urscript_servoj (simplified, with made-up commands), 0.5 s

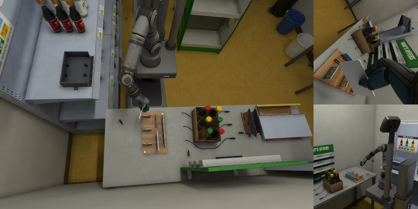R joints 54 9 30 113 50 52 -133, 474 -72 190, 40 -10 -91, 34 94 4, 0, tips 13 33 105, 18 45 106, 3 45 105. Torso joints 536. Base. Camera 782 -100 1098, -34 11 -93, 7 99 9
servoj([0.9500, 0.1485, 0.5180, 1.9796, 0.8731, 0.9109, -2.3214])
rq_move(255)
set_thumb([0.013, 0.033, 0.105])
set_index([0.018, 0.045, 0.106])
set_middle([0.003, 0.045, 0.105])
set_torso([0.536])
set_base([0.000, 0.000, 0.0000])

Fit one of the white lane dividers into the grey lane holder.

servoj([1.1322, 0.0578, 0.3243, 1.9684, 0.8859, 1.0223, -2.2957])
set_thumb([0.013, 0.036, 0.104])
set_index([0.018, 0.043, 0.106])
set_middle([0.003, 0.044, 0.105])
set_base([0.000, 0.000, 0.0003])
